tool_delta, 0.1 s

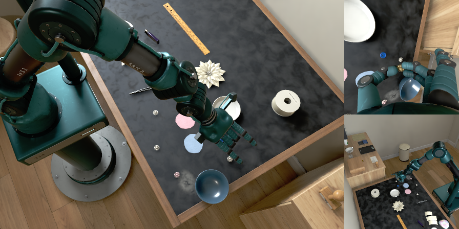R 177 864 276, 51 85 -16, 59 -48 -65, 9, tips 0 -18 128, 35 80 145, 12 8 130, -12 11 131, -35 80 145. Camera 962, 0 92 38, 100 0 0

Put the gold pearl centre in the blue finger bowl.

R457523501492505518491t500504498i500500500m500498499r500495498l500500500
